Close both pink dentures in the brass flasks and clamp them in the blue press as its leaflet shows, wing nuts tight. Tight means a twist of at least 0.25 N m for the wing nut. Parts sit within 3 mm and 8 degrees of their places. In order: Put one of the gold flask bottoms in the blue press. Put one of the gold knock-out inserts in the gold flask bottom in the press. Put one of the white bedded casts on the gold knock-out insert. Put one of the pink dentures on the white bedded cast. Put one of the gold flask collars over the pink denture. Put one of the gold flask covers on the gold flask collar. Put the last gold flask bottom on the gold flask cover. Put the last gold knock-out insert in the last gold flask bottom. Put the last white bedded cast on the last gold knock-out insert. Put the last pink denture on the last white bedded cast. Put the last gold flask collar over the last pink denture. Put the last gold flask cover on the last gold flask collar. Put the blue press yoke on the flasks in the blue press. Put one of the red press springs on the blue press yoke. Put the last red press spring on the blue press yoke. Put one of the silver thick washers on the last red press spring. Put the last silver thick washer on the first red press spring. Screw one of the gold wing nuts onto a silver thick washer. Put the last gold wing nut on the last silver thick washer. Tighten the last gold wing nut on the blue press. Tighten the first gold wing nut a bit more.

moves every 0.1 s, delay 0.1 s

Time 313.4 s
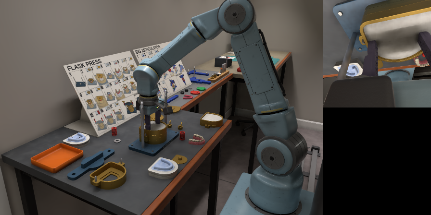C521 R490605480500600500552500586057e553508460

R498491503500500500488
R492489509
R484488518
R476489531500502500500
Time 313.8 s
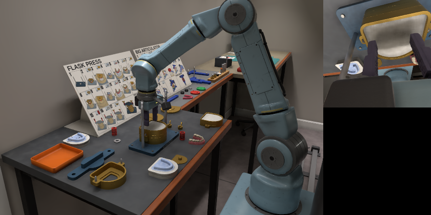C521 R488601483500600500552500586045e554508460

R472490542500504500500
R476496551500507500500
R484502556500509500500
R496507558500511500500
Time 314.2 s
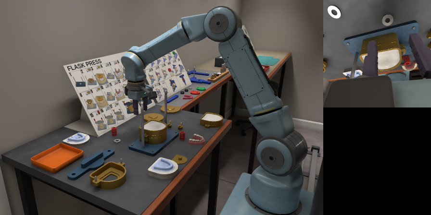C521 R477598502501600500558500581045e546514469

R506512558500511500500
R515517554500509500500
R522521551500508500500
R524523540
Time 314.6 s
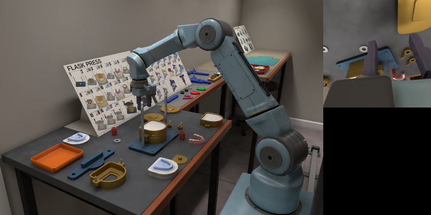C521 R481604526501600499569500572045e542523482

R523525528
R515522514
R507518506e504505509
R502511501
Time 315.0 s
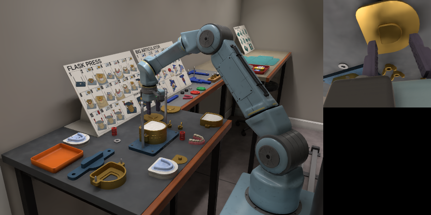C521 R489613537501600499571500570045e544527489

hold
hold
hold
R500503500
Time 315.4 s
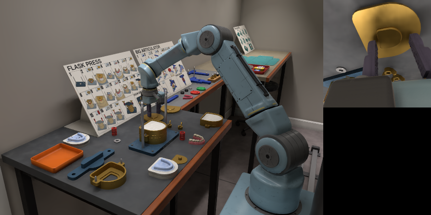C521 R489615537501600499571500570045e545528491

R500507500
R501507500
R501504501500500500460
R501501501500500500460
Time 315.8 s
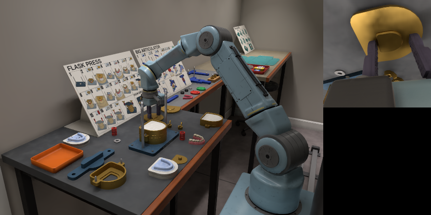C521 R490617537501600500571500570045e545529491

R501501501500500500460
R500501500500500500490
R500500500500500500490
R500494500500500500490
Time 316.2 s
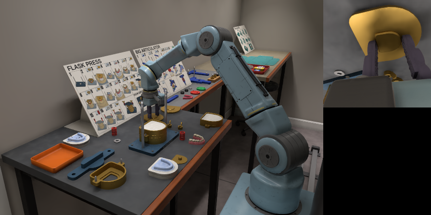C521 R490617537501600500571500570035e545529492

R498485499500502500500
R492472494501507500500
R485463486501513500500
R479463474500523500500
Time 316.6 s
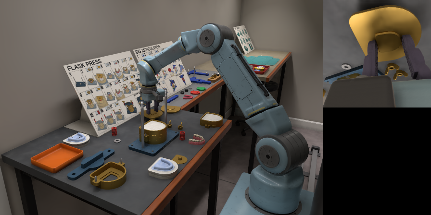C521 R487610535501600500576500565035e545527489

R478468464500533500500
R479474455500538500500
R484479448500539500500
R493485446500539500500
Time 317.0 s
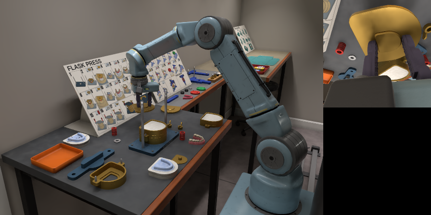C521 R478598519500600500598500521035e541521477

R504490446500539499500
R518494451500537499500
R528499457500533500500
R531504468500523500500
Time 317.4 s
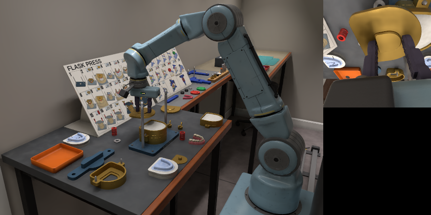C521 R482595496500600500594500465035e544512460

R527507478499513499500
R516509489499506499500
R507509496
R502506499
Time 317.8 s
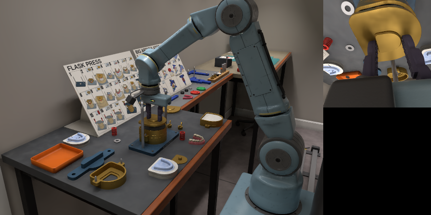C521 R491599488500600500586500448035e551506453

hold
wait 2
R500499500
R500501500500499500500
R500503500
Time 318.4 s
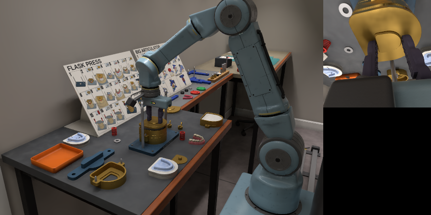C521 R492600488500600500586500448035e551507453

R500504500
R500504500
R501503500499500500500
R501503500
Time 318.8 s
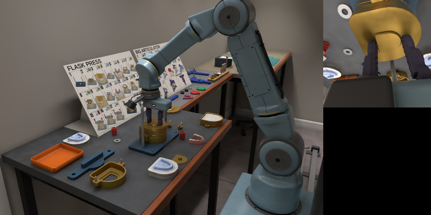C521 R491602488500600500586500449035e550507453

R500498500500500500500
hold
hold
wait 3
R501500500500500500510
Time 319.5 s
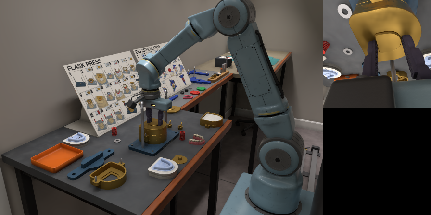C521 R491602488500600499586500449035e550507453

R501500500500500500508
hold
hold
hold
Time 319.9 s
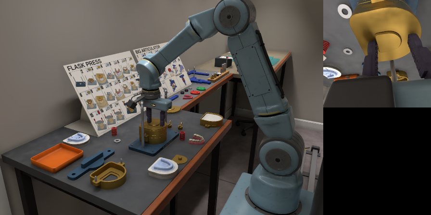C521 R492602488500600499586500449043e550507453

R500500500
R499499500
R497494500
R495489500500499500513
R486483499500496500500
R475478496500492500500
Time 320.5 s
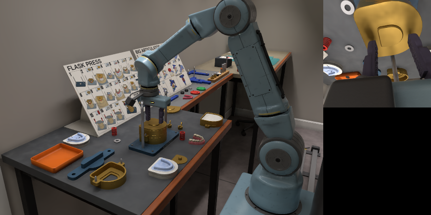C521 R490599488500600499587500450046e550507453

R462475490500482500500
R455475484500472500500
R454479476500467500500
R458484467500464500500
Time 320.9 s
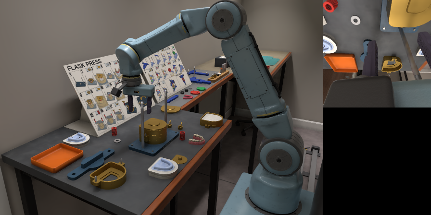C521 R473588483500600499598500480056e545510453

R466493456500462500500
R473502447500461500500
R483509443500462501500
R490514442500461501500
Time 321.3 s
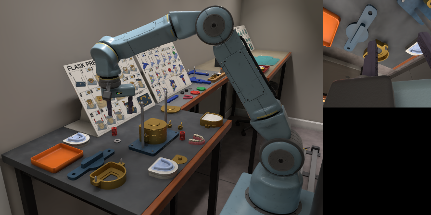C521 R459586463501600500593499536056e536513451

R495519442500463500500
R498523443500466500500
R502525445500475500500
R504526448500485500500
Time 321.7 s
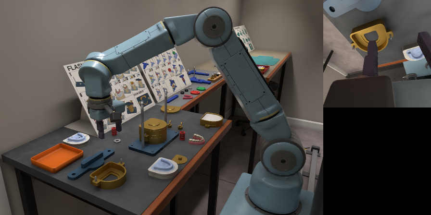C521 R457595439501600500562500578056e533514445

R504526457500493500500
R503524468
R502519482e492505497
R501514492
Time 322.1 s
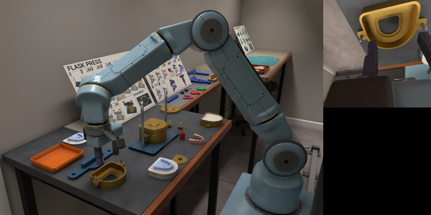C521 R459605422501600500554499584056e528517439

R501508499
hold
hold
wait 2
R500507500
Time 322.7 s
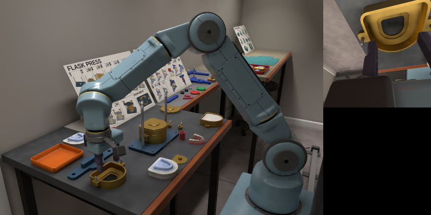C521 R459608421501600500554499584056e527518439

R500514500
R500517500
R500515500500500501515
R500510499
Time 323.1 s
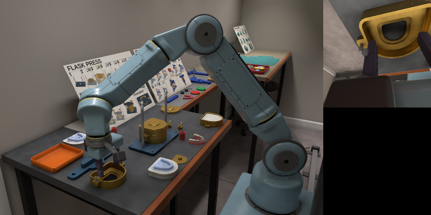C521 R459613421501600500554499584056e525519439

R499503499500500500500
R499500499
R499499499
hold
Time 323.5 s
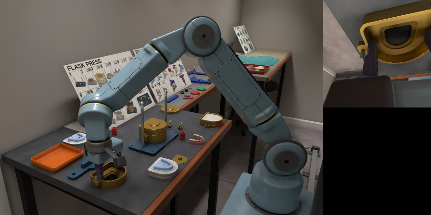C521 R459616421500600500554500584065e524520439

R500497499
R500493500
R499487503
R498482512
R497479523
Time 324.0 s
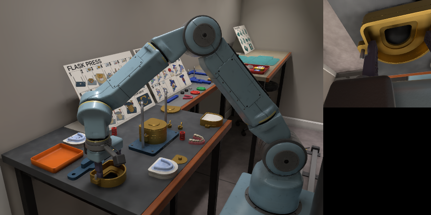C521 R458613421500600500554500584065e525519439

R497475537
R496472546
R498471552500499500500
R501472554501498500500
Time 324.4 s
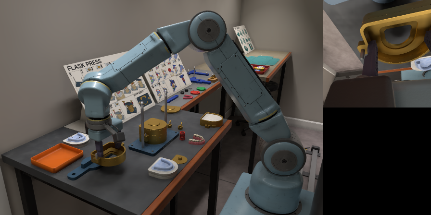C521 R457603435500600500554500584065e529517445

R506473555
R509474555501499499500
R515476555500499499500
R521478551500499500500
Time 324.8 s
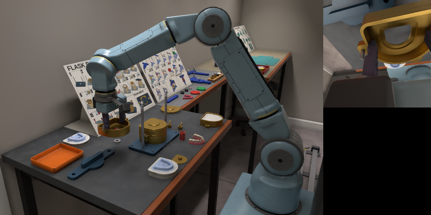C521 R459592459500600500552500585065e535514453

R529483546
R535489537
R541498524
R545505512
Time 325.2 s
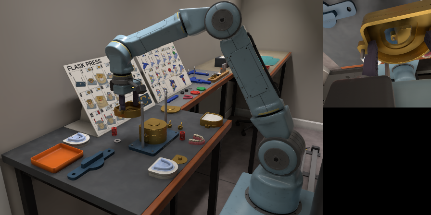C521 R471585478500600499552501586065e545510458

R542513501
R533517495
R519517495
R508512497
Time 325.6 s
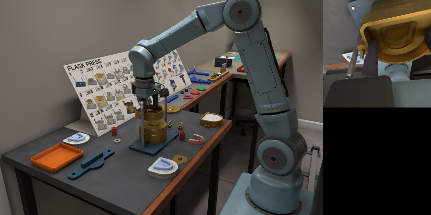C521 R488591480500600499552501586065e556505455

R502506499
hold
hold
hold
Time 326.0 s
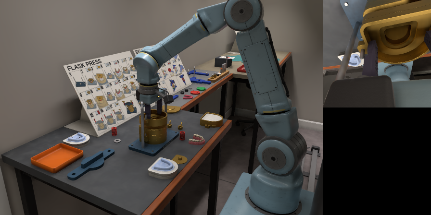C521 R490595480500600499552500586065e557505454

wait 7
R500500500
R499502500
R499504500500500500500
R500504500
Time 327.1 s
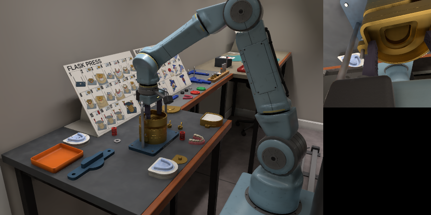C521 R490596480500600499552500586065e556505455

R500503500
R500503500
R500503500
R501505500
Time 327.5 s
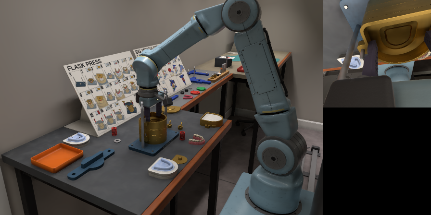C521 R490598480500600499552501586065e555506455

hold
R500500500
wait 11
R501500500500500500490
hold
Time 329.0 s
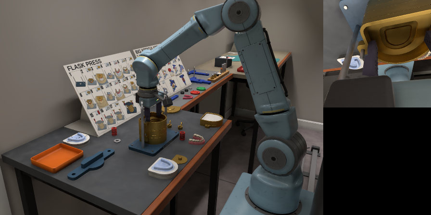C521 R490598480500600500552500586065e555506455

hold
R500500500
R500500501
R501499502
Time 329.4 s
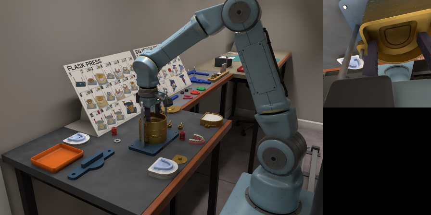C521 R490598480500600500552500586055e555506455

R501497502
R501492501
R504487497500500500465
R512484492500502500500
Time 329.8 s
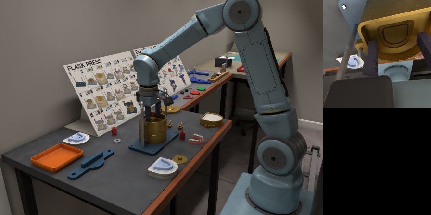C521 R490596480500600500552500586055e556505455

R522486485500507500500
R531491477500513500500
R535501470500517500500
R533514465500520499500
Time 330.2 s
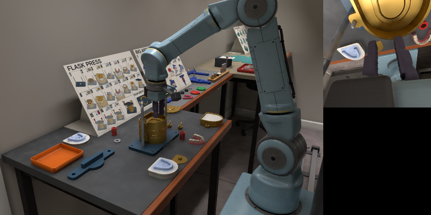C521 R499591474500600500560500580020e565501447

R528526464500521499500
R522535464500519500500
R516538469500514500500
R511538477500508499500
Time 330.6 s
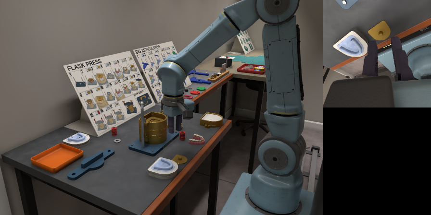C521 R511601459500600500581500559020e572499440

R507531487
R504522495
R501513499
hold
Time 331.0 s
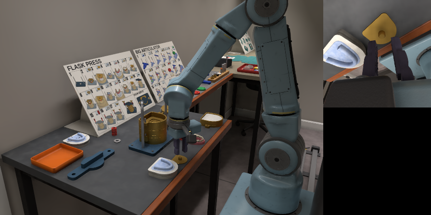C521 R515614452501600500585499553020e565500442

hold
hold
R500505500
R500509500
